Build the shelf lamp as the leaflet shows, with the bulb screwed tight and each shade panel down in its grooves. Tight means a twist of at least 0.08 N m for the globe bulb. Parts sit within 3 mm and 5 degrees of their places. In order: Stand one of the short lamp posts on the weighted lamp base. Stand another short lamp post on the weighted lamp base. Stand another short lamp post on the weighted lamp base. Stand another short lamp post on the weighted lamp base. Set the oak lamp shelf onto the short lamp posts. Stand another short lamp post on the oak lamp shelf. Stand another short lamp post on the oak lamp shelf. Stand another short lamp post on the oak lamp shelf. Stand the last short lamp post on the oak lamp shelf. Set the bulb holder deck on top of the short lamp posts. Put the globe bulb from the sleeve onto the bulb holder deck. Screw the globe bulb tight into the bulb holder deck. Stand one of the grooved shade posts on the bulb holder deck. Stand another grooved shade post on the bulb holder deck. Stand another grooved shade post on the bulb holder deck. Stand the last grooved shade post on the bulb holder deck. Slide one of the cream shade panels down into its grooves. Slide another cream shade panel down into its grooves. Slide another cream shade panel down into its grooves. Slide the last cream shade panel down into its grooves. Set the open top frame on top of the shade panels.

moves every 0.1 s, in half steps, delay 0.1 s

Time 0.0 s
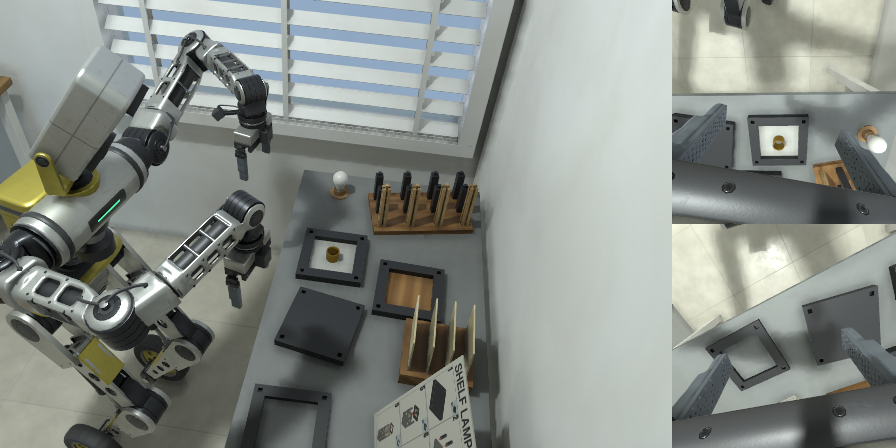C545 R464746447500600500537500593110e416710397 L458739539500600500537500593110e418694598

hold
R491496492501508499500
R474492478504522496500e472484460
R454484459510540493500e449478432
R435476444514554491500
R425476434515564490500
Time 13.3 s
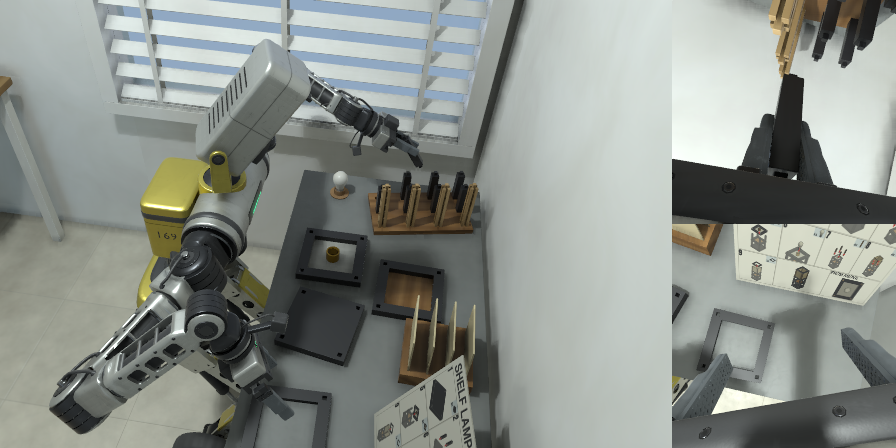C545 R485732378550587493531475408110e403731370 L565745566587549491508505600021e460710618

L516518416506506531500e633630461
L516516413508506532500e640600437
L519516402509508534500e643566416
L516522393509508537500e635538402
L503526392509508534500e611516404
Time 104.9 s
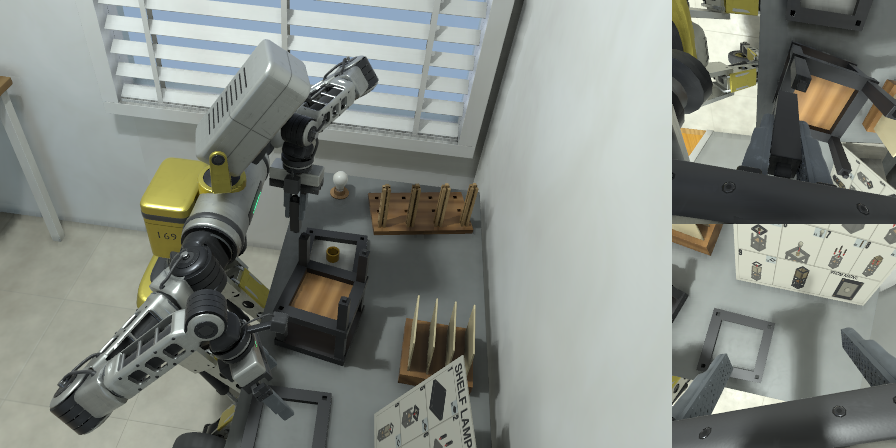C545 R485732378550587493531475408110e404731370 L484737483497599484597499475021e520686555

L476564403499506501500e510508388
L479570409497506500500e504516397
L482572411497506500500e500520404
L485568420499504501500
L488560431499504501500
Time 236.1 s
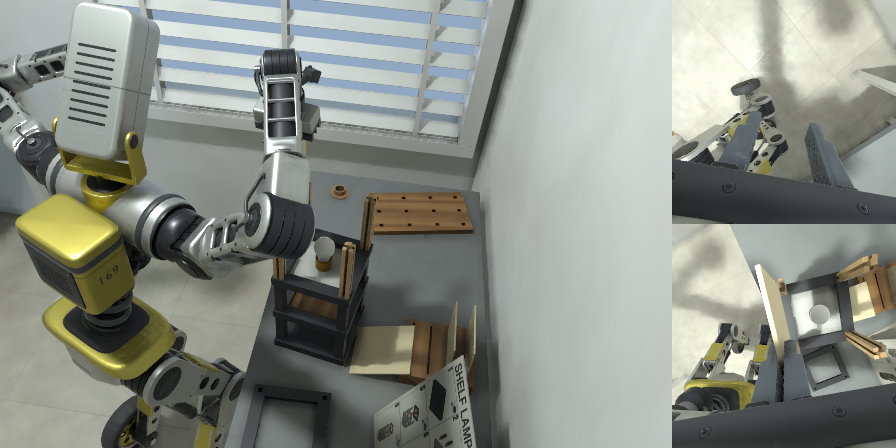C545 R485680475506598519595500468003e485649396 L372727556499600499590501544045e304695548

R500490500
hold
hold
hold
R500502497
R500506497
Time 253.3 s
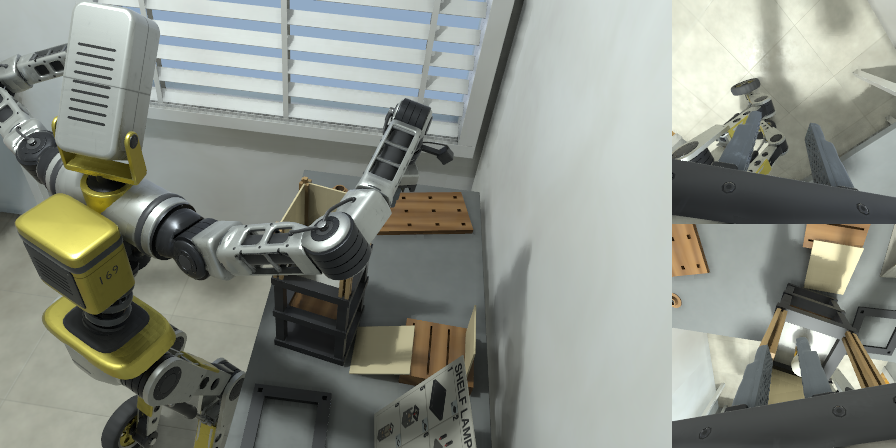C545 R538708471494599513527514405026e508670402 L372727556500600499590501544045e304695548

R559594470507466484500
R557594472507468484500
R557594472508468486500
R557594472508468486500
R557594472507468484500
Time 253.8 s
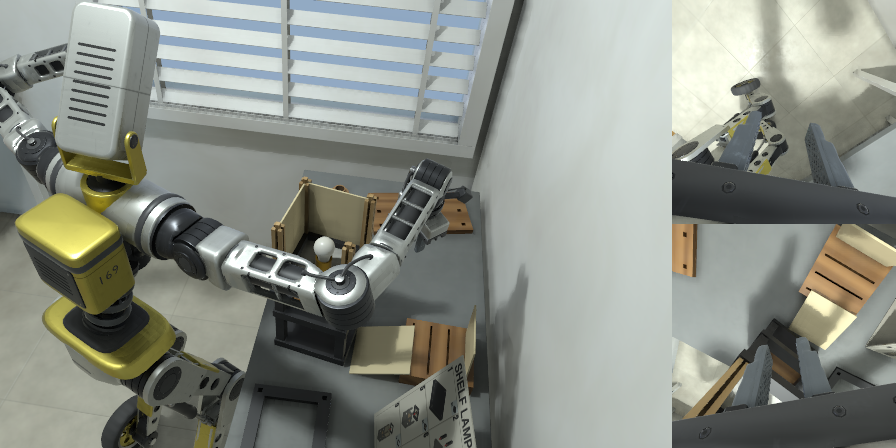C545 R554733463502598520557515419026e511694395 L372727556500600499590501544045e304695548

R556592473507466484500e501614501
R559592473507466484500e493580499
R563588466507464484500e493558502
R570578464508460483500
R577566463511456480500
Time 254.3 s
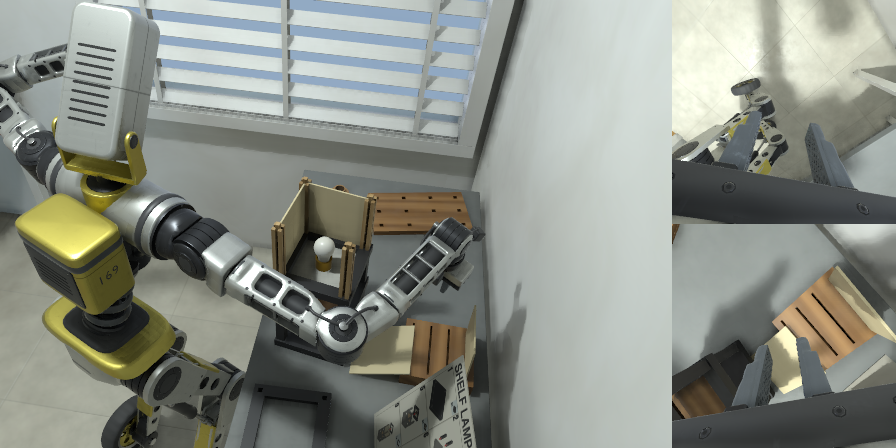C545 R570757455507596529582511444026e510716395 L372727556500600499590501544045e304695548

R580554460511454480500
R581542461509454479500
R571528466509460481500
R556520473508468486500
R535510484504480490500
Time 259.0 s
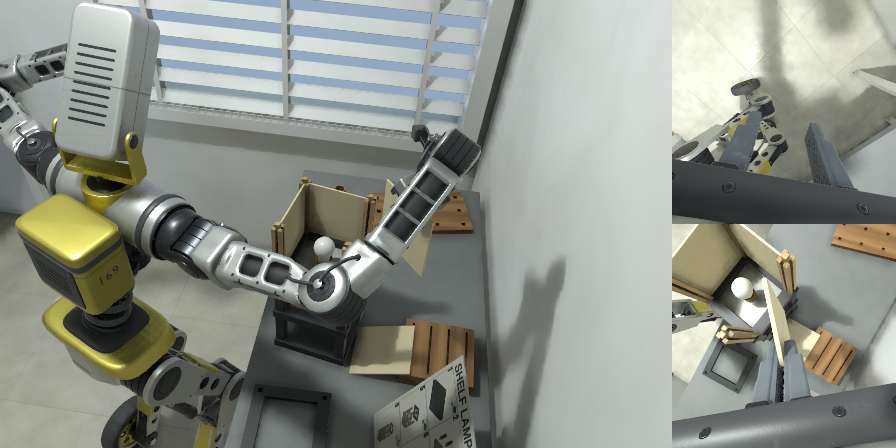C545 R535686450476591534581499559003e503676391 L372727556499600500590501544045e304695548

R424422505500466500500e444402504
R414434507499462501500e436410506
R404450505499460501500e432422502
R398476506501456501500e443452490
R395498506501454501500e464486483
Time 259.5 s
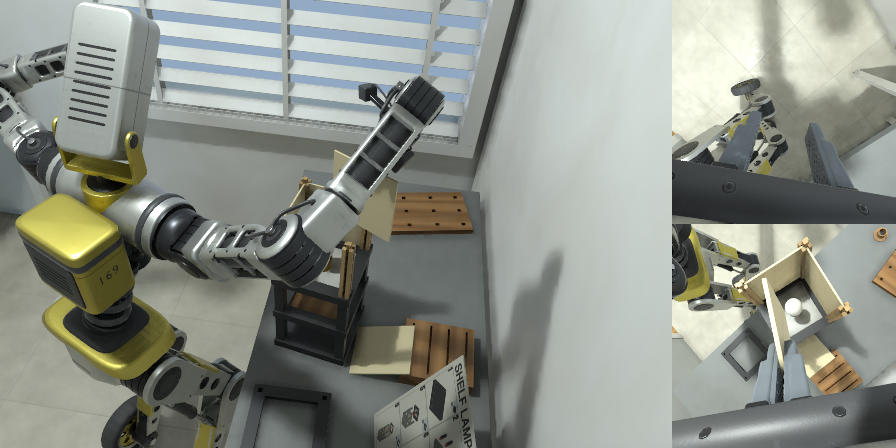C545 R511671451465591523555499583003e487655390 L372727556499600499590501544045e304695548

R405514504500458503500
R422520504499466501500
R453526503500480500500
R483526500
R500516500501498501500
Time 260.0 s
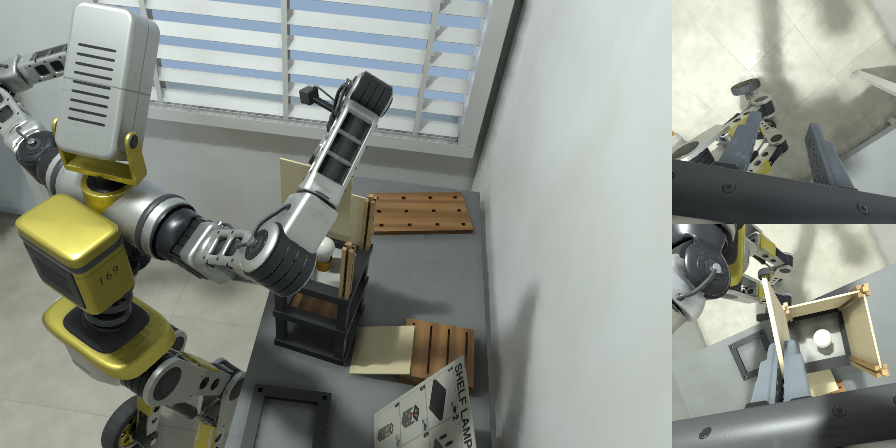C545 R494676451460591514533500594003e486658386 L372727556499600499590501544045e304695548

hold
hold
R500500500
hold
R500506500
R499510499
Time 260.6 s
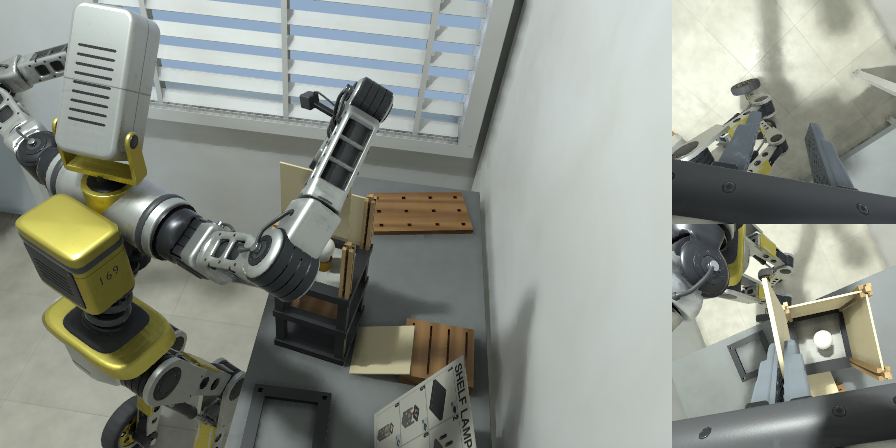C545 R495677451460590514532500595003e486658386 L372727556499600499590501544045e304695548

R499510499
R499510499500502500500
R500512500
R500512500
R500510500
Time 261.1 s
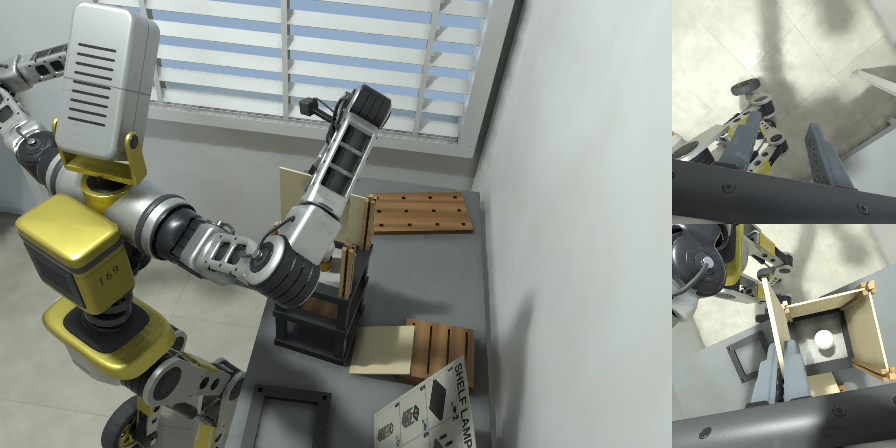C545 R494680451460590514533500594003e487660385 L372727556499600499590501544045e304695548

R500510500
R500510500e497500497
R500512500
R500512500
R500510500
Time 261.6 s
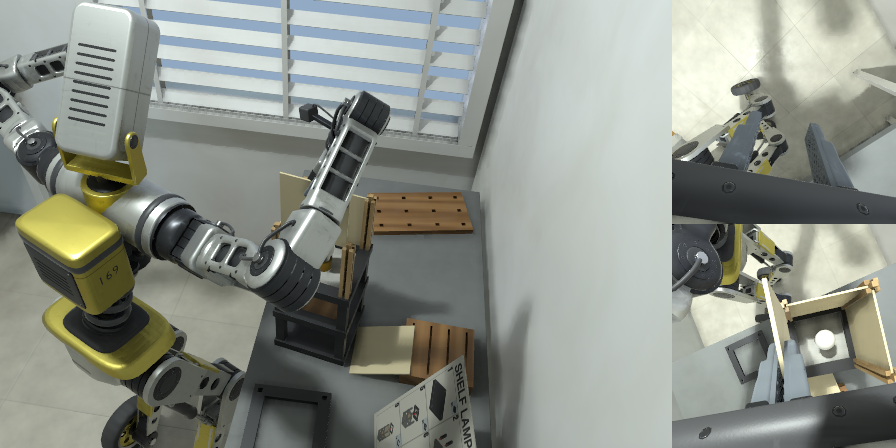C545 R494684451460591514533500594003e487662383 L372727556500600499590501544045e304695548

hold
hold
hold
R500514500500500500509
R500530500
R500548500
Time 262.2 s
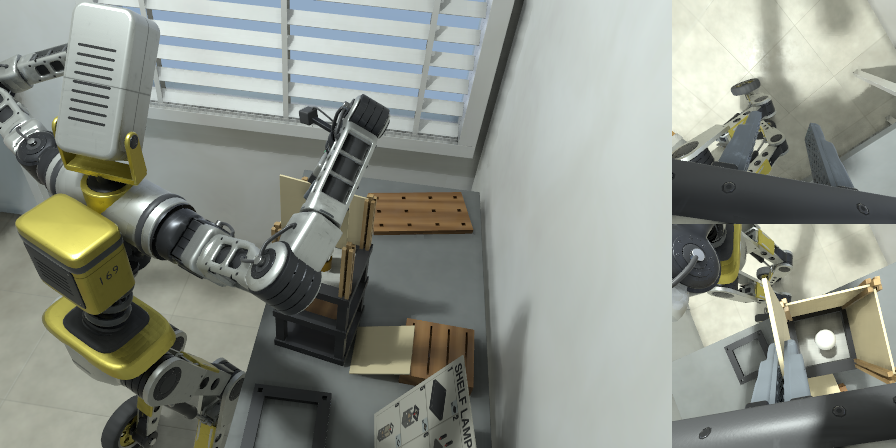C545 R494686451460591514533500594004e488664382 L372727556500600499590501544045e304695548

R500560500e508528486
R500568500500500500509e505528486
R499568499e502526486
R499568499e501526487
R501568499e500522489
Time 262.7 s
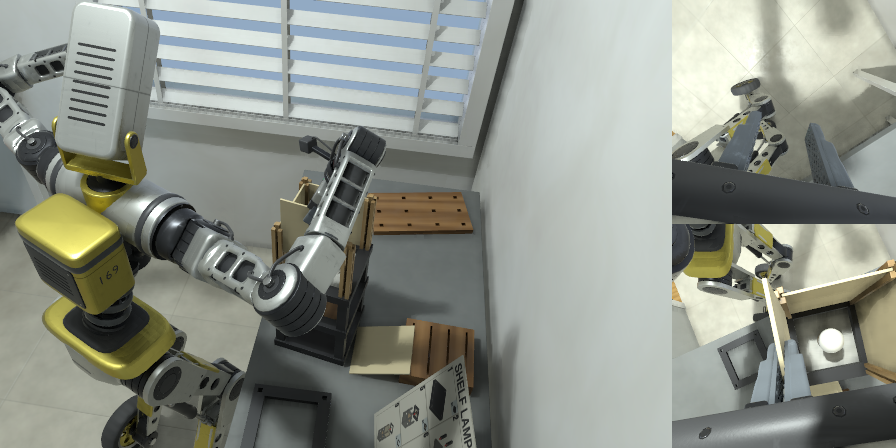C545 R494703451460590514533500594004e489672378 L372727556500600499590501544045e304695548

R501562499e500514494
R500552500499498499500e498506496
R500538500
R500526500
R500520500
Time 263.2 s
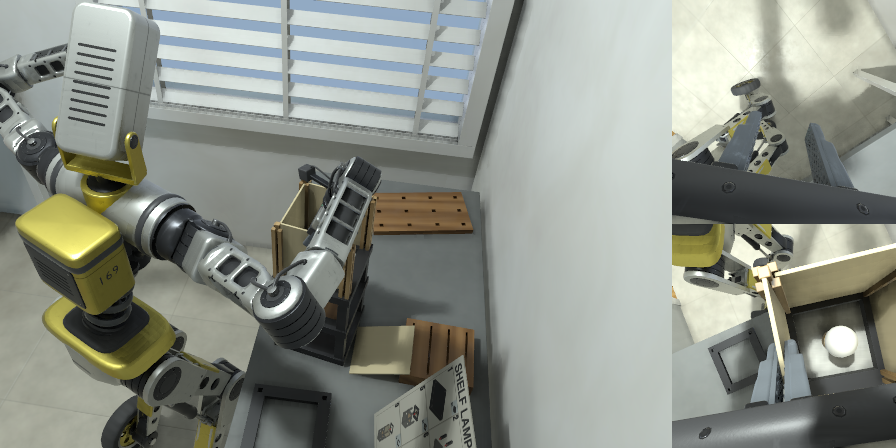C545 R494717451460591513532500595004e489674377 L372727556499600499590501544045e304695548

R500516500500500500518
R500508500
hold
hold
hold
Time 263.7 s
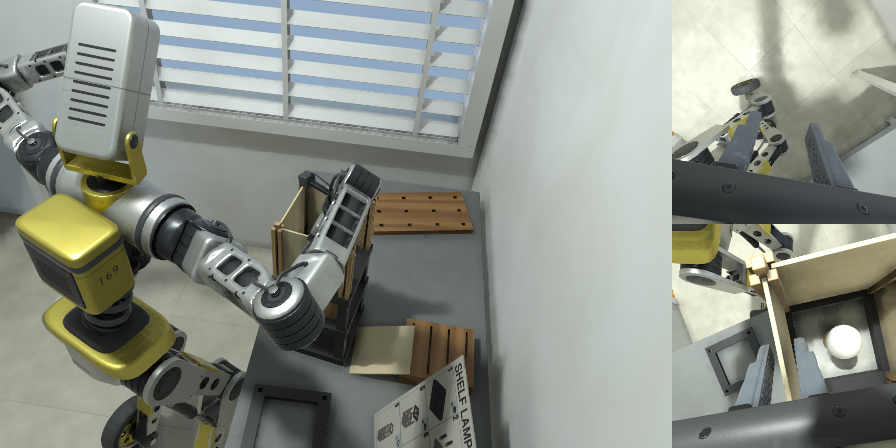C545 R494720451460591514532500595022e489675377 L372727556499600499590501544045e304695548

hold
R500482500
R500460500
R500444500
R504438496499502501500
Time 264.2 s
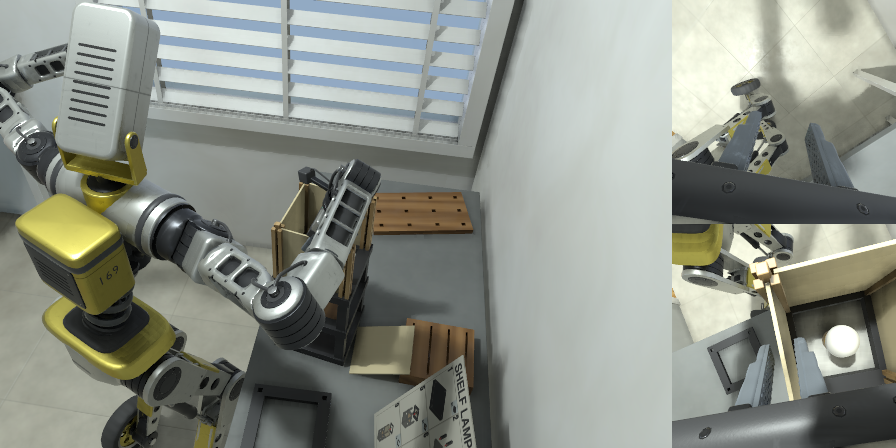C545 R494714451460591514532500595022e490674377 L372727556499600499590501544045e304695548

R522442474494514503500
R542448449489528500505e466472490
R559460432483540500500e459468488
R566476430480546501500e466470495
R572514441480548501500e482482499
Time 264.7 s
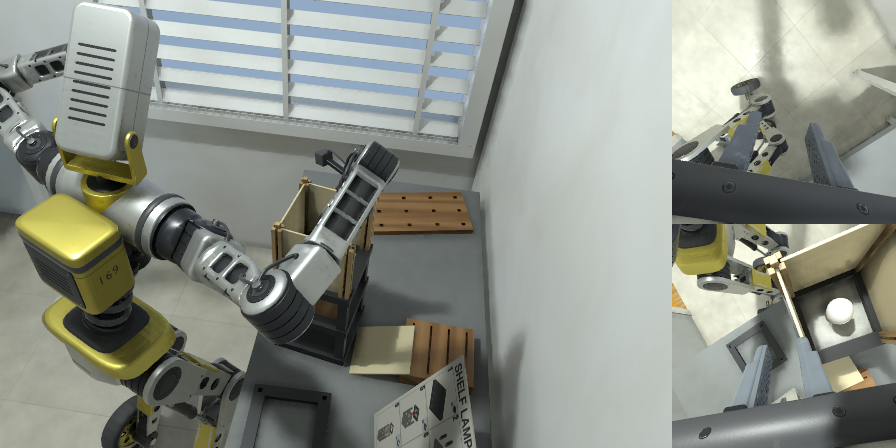C545 R504701440463592514553509584027e483668376 L372727556500600499590501544045e304695548

R571550457480546501500e497492503
R564580476483540500500e512500508
R556594490484534499505
R551598496487530499500
R548598496487530499500
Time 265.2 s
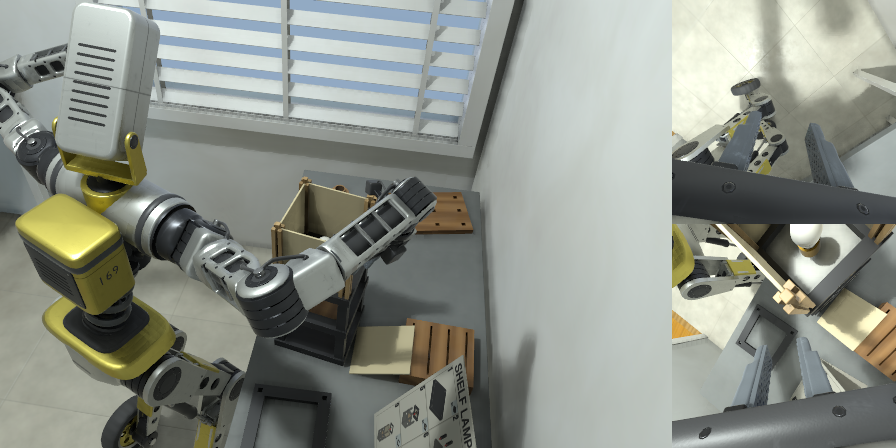C545 R521717432467594513579520557032e486668378 L372727556499600499590501544045e304695548

R548598499487530499500
R548598502487530499503
R545598504487530499500
R545596507487528499500
R546596513487528499500
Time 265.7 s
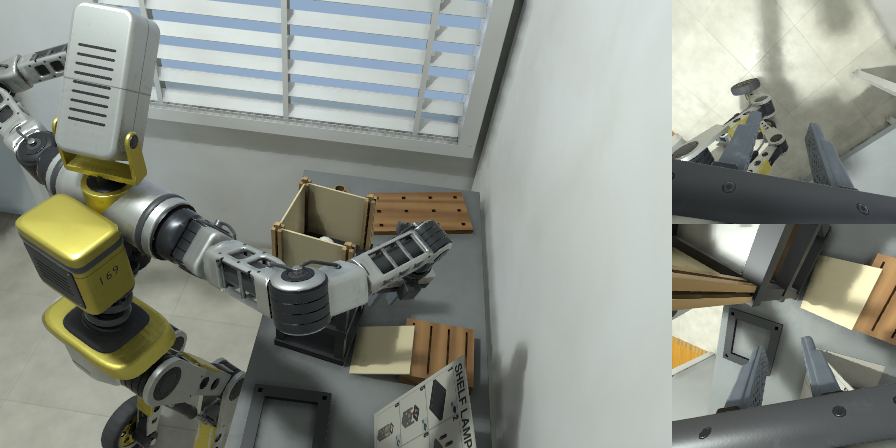C545 R533743433470595511592525531035e497675383 L372727556500600499590501544045e304695548

R544596517490528499503
R543596521490526499500
R543594524490526499500
R543594530490526499500
R542592534490524499500
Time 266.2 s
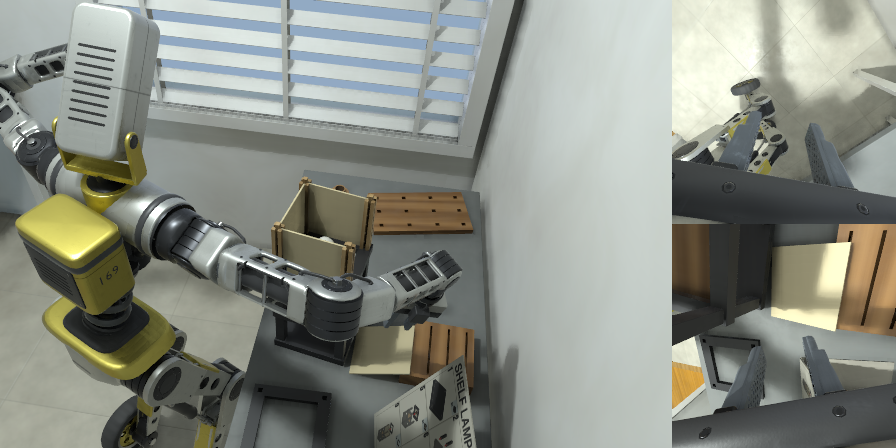C545 R545769438472596508596528504038e509694391 L372727556500600499590501544045e304695548

R539590537490524499500
R536586537490522499505
R531568532493518499500
R522546523493512499500
R513522512496506499497
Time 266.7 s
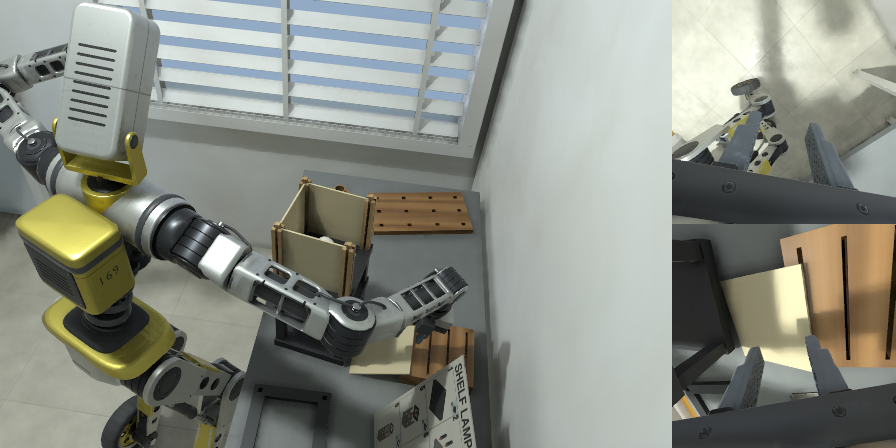C545 R554790447473596505595527483043e514718403 L372727556499600499590501544045e304695548

hold
R500500500
hold
hold
hold
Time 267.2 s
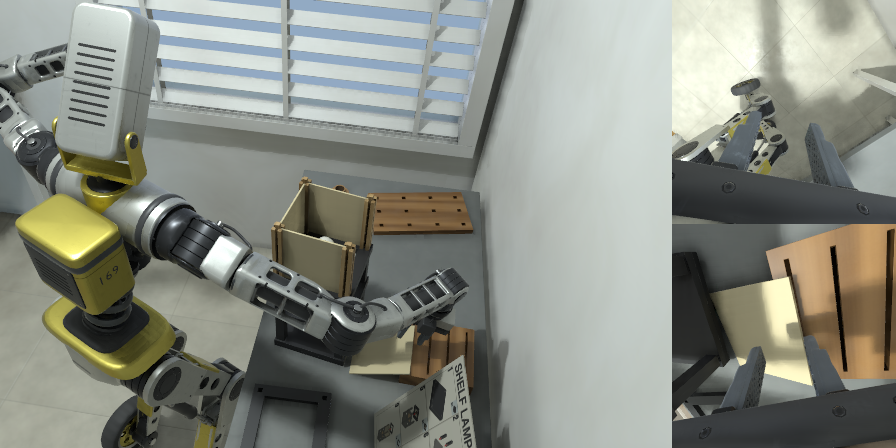C545 R555792448474596505595527482040e514719404 L372727556499600499590501544045e304695548

R501514501501500496500
R500526503500498492500
R497530503500498492500
R497528503498500493500
R499522501
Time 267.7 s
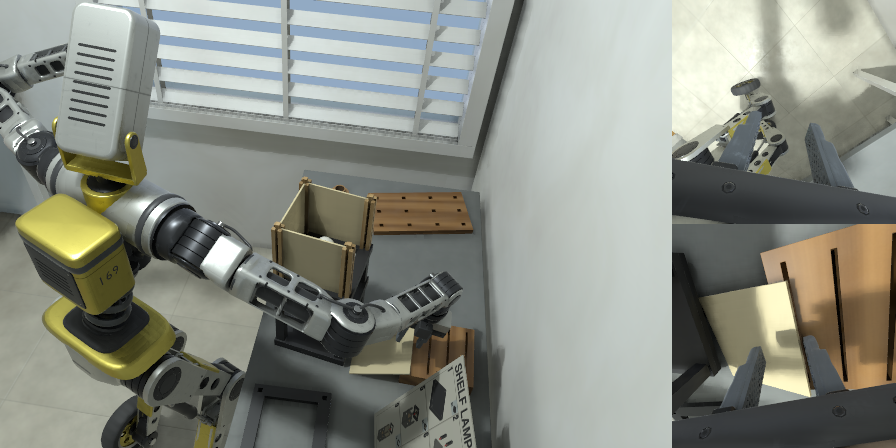C545 R555797448479598504596522482040e513720403 L372727556499600499590501544045e304695548

R497518503
R497512500
R496508502
R496504502
R494502500
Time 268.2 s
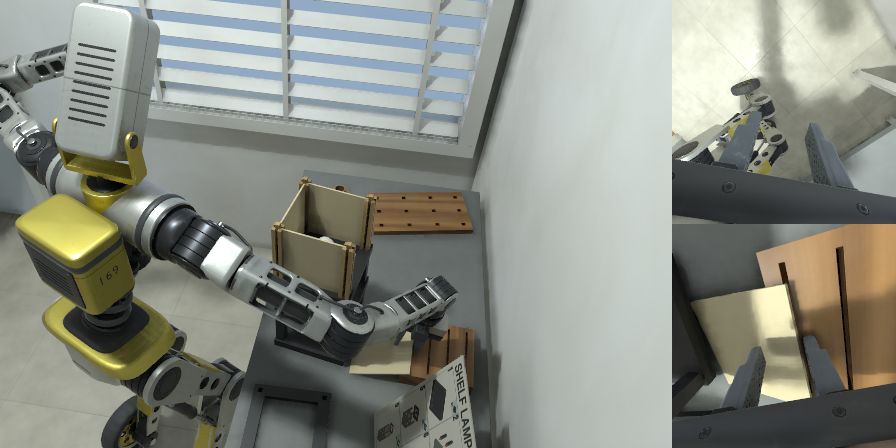C545 R554801449480598504596521482040e513722404 L372727556499600499590501544045e304695548

hold
hold
R500500500
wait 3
R499500501
R497498500502500504500
R497494500503500508500
R496490502503500511500
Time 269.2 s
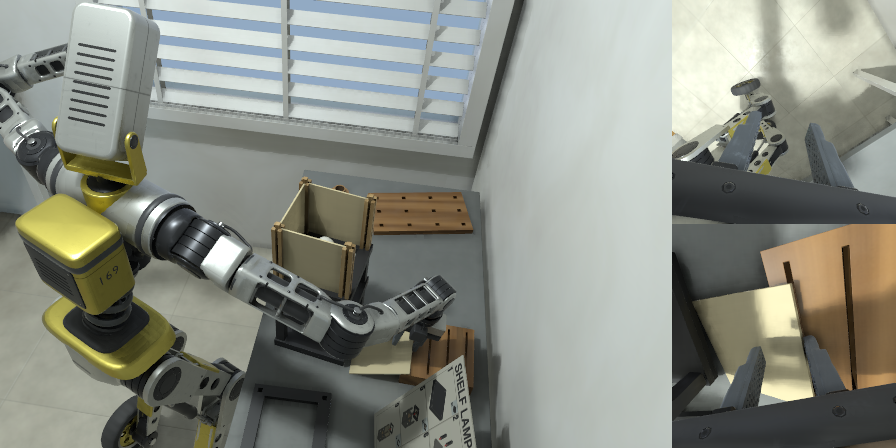C545 R553801449478597504596523482040e513722404 L372727556499600499590501544045e304695548

R496486502503500517500
R496484502503498520500
R494484503505498518500
R492482503505500515500
R490482502503500514500
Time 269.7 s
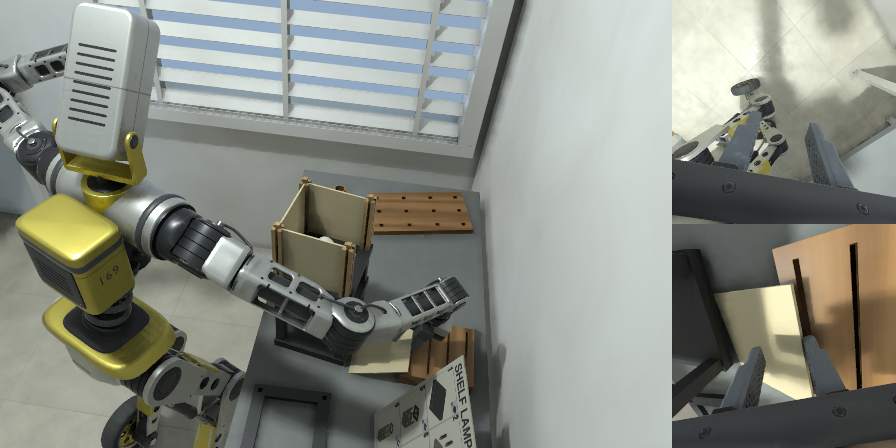C545 R552797449463593507591537484040e514724408 L372727556499600499590501544045e304695548

R493484502502500510500
R493488502500500506500
R497492500
hold
R500500500
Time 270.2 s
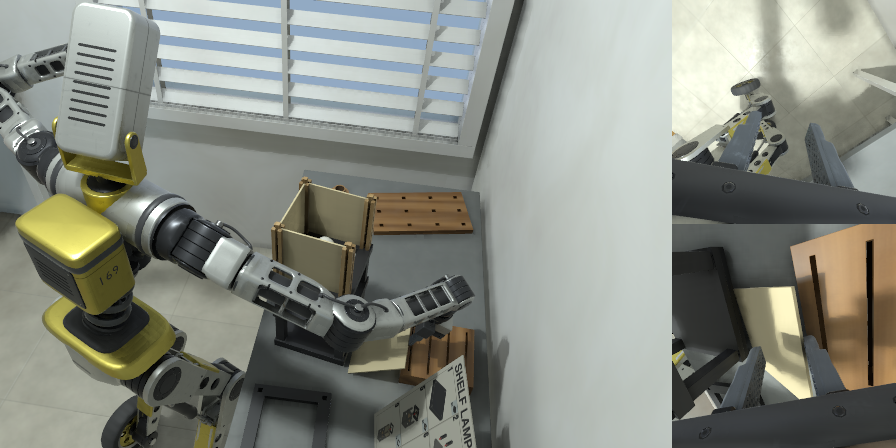C545 R550794449458590508589543484040e514724409 L372727556499600499590501544045e304695548

hold
hold
R497496500500502500500
R493490502500504503500
R490486502500504503500
R489484503
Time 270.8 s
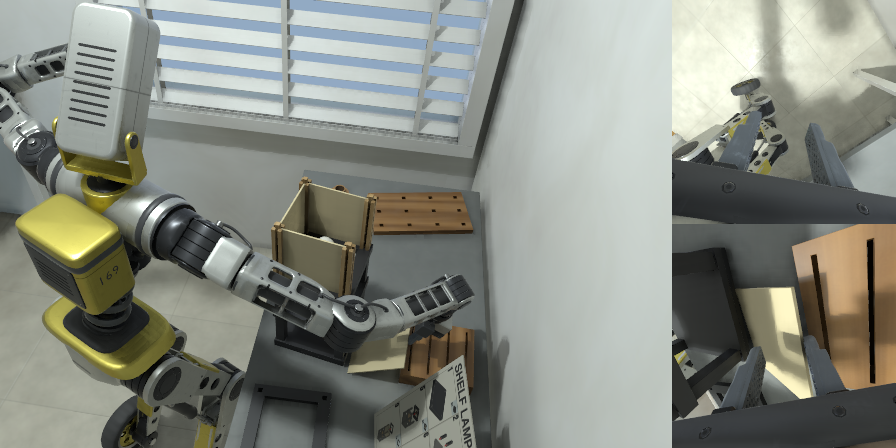C545 R549792449457590509588544482040e514723408 L372727556499600499590501544045e304695548

R486482503
R485480505500500503500
R483480503502500504500
R482480505
R480486503
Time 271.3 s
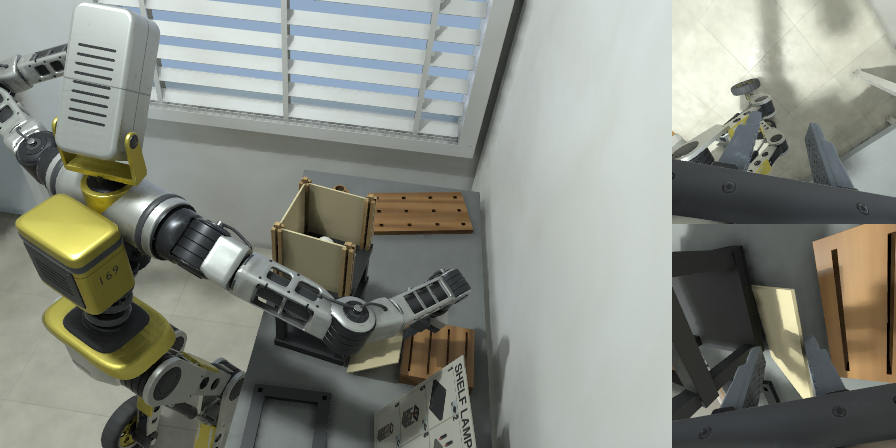C545 R545787450455589509587546482040e514719404 L372727556499600499590501544045e304695548

R479492505500500503496
R479498505
R479504505501500501493
R479508505
R480508503500500500495
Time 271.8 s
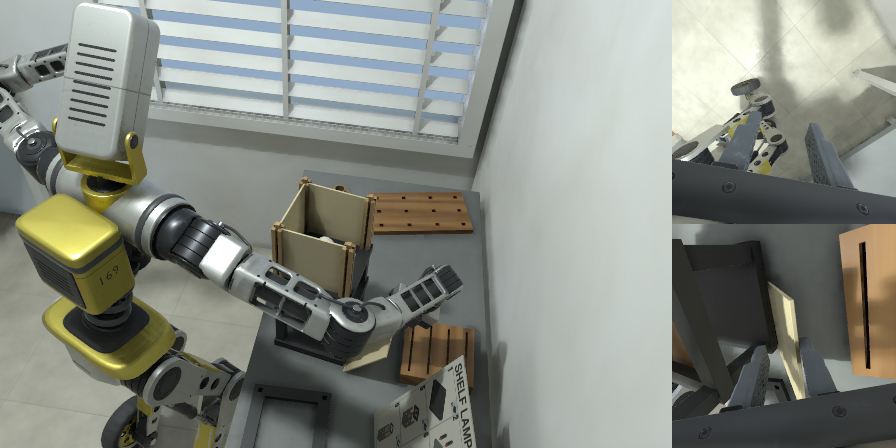C545 R540786451454588510587547482031e513716400 L372727556499600499590501544045e304695548

R485508505
R490506502
R496504502
R497502500
R499500501500500500474
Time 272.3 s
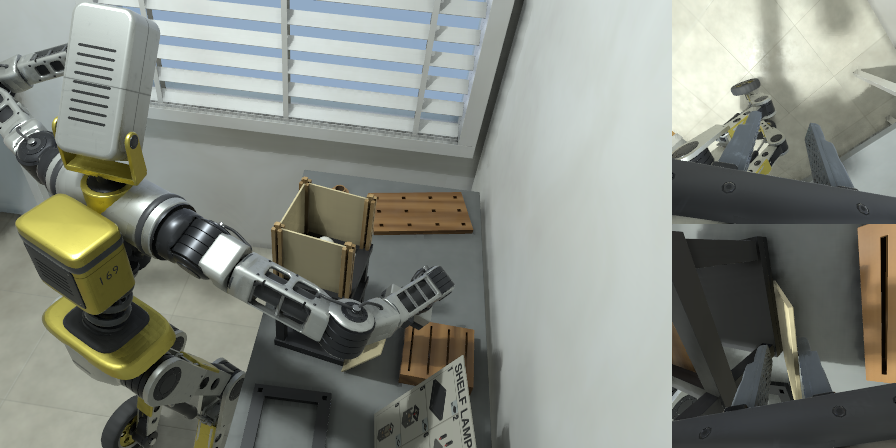C545 R537788452454588510587547482026e513716400 L372727556499600499590501544045e304695548

R500500500
hold
hold
hold
hold
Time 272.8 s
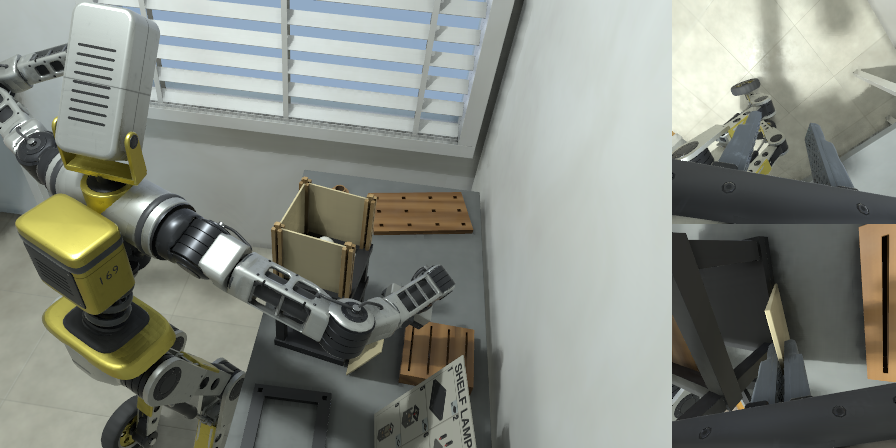C545 R537787452454588510586547482004e513716400 L372727556500600499590501544045e304695548

R508492497
R518476495
R520454494500500497500
R512440490500500497500
R504420487500500494500
R498406484500502492500
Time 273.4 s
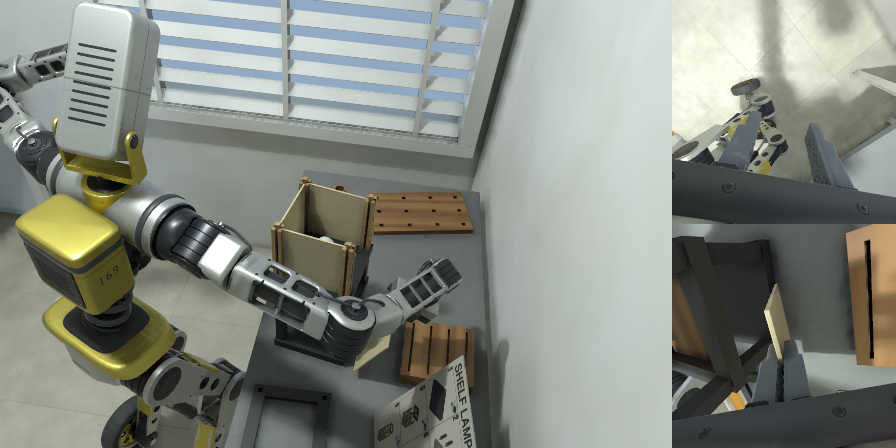C545 R540777450456589510587545482003e512708397 L372727556499600499590501544045e304695548

R495398485500502492500
R495396485500502492500
R497396483500500492500
R497396483501500493500
R494396483501500493500
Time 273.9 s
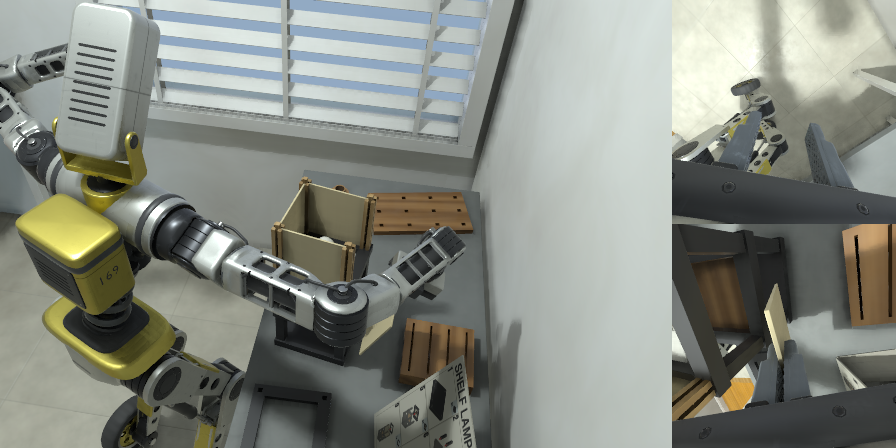C545 R540753447464593510591538481003e508692391 L372727556499600499590501544045e304695548

R495396485500502492500
R495396487497504492500e483472489
R497396492497506492500e484466496
R499398501494510489500e480434509
R500398514491514486500e477412525
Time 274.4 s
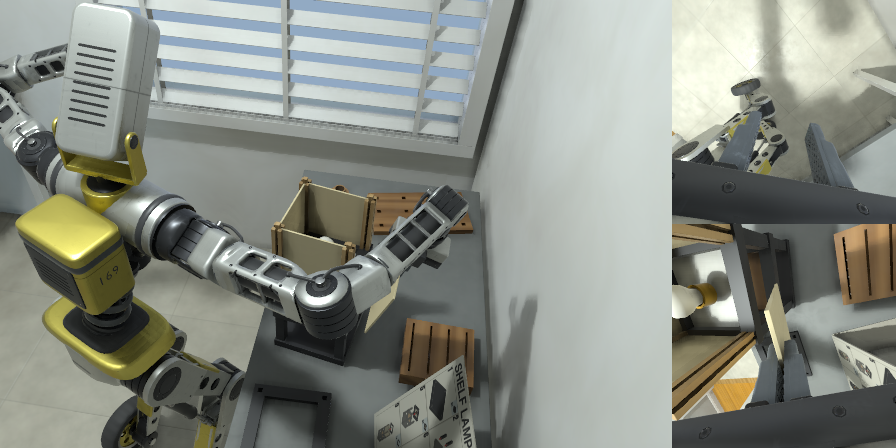C545 R539725443471595510593530478003e503681387 L372727556499600499590501544045e304695548

R502398524488518486500e480416536
R504400528488522486500e481424543
R505400530488522486500
R501402531488522486500
R488404536490516485500
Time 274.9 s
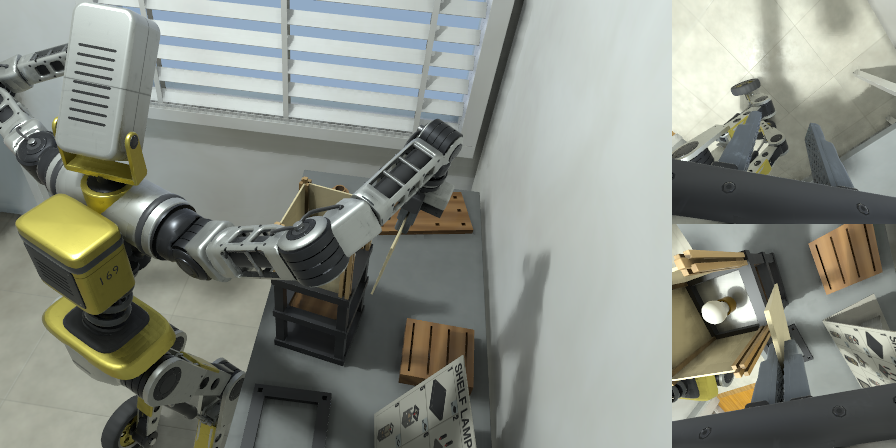C545 R539695449487599503590514458003e496655400 L372727556499600500590501544045e305695548

R474412539493508485500
R452432542495496487500e474464522
R430452544500484489500
R426470540503476491500
R434480534504478496500
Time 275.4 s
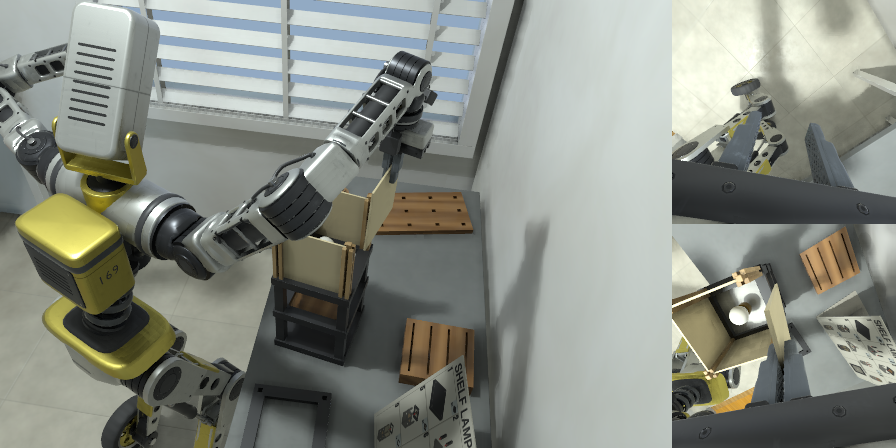C545 R527677460500600499592500460003e488646405 L372727556499600500590501544045e304695548

R461500521501486499500
R486518509
R500518500
R501506499501500501500
hold
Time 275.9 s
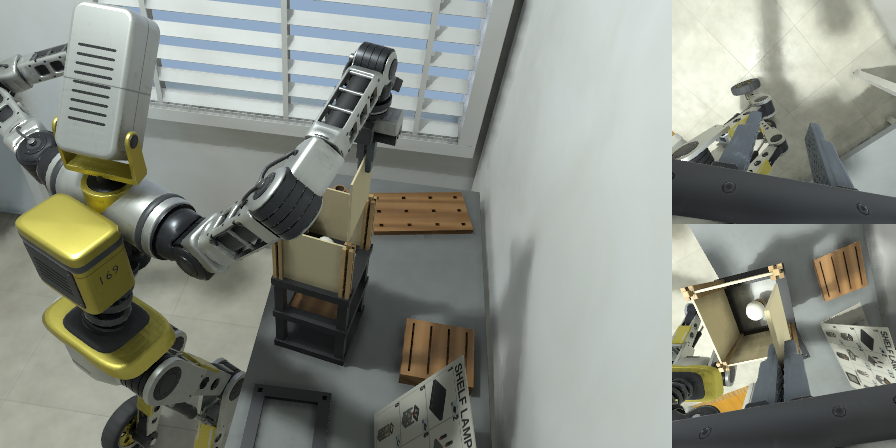C545 R520678464501600500595499468003e487646404 L372727556499600499590501544045e304695548

hold
R507500510499500499500
R513498518
R510498515
hold
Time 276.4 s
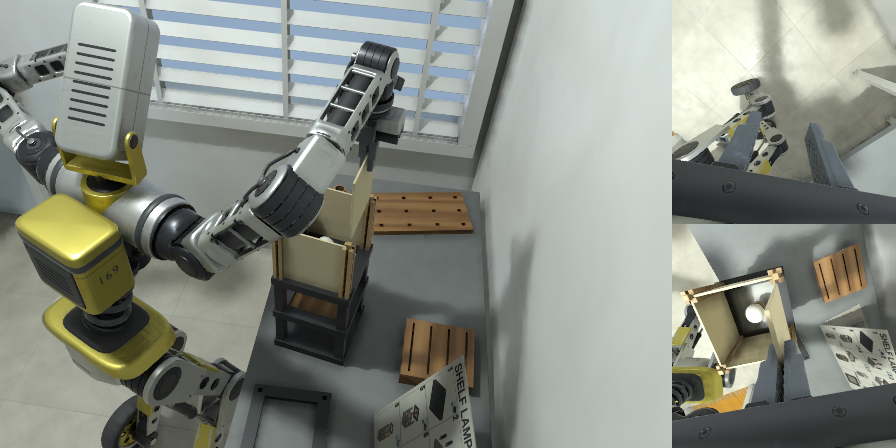C545 R522677466501600500595499468003e488645407 L372727556499600499590501544045e304695548

hold
hold
hold
R501504499
R501510499
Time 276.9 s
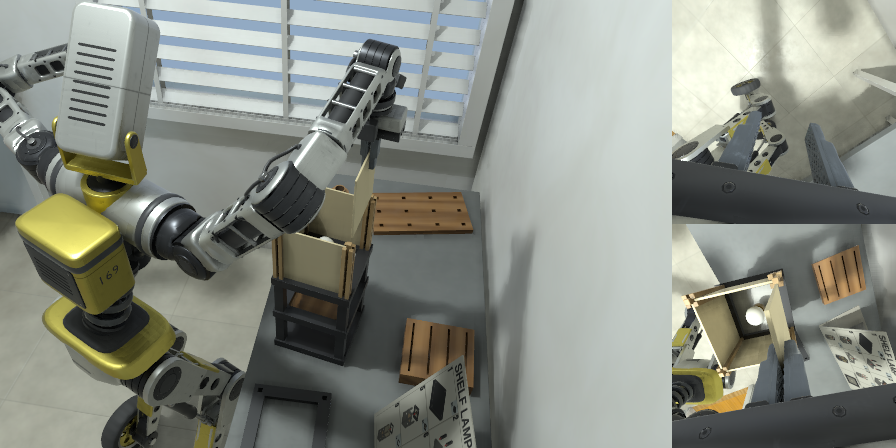C545 R522677467501600500595499468003e488645406 L372727556499600499590501544045e304695548

R501512499
R500512500
R500512500
R500510500
R500510500
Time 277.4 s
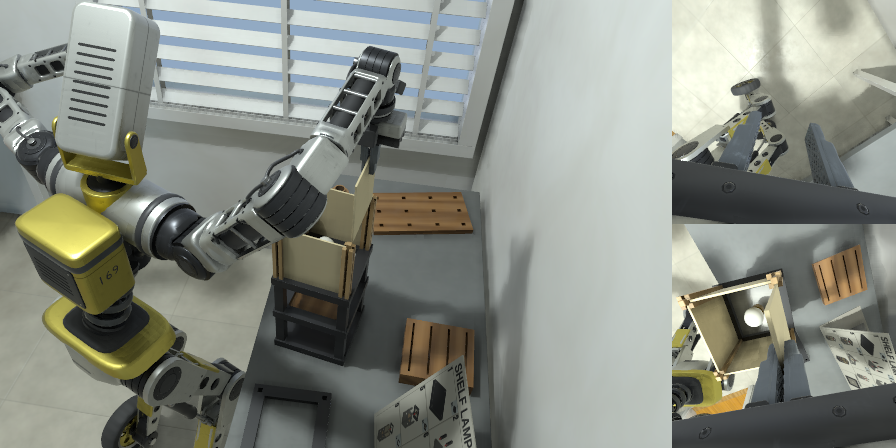C545 R522681466501600500595499468003e489646405 L372727556499600499590501544045e304695548

R500512500
R500512500
R500510500
R500508500
hold
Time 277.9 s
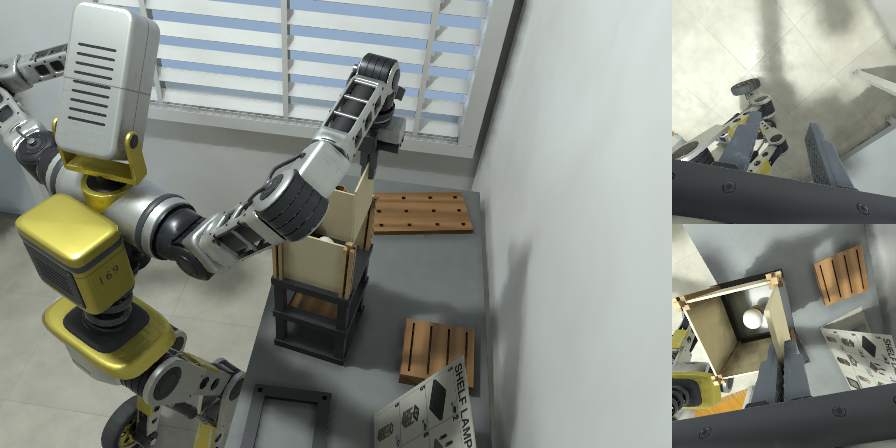C545 R522684466501600500595499468003e489647404 L372727556499600499590501544045e304695548

hold
hold
R500512500500500500509
R500530500
R500550500
R500562500
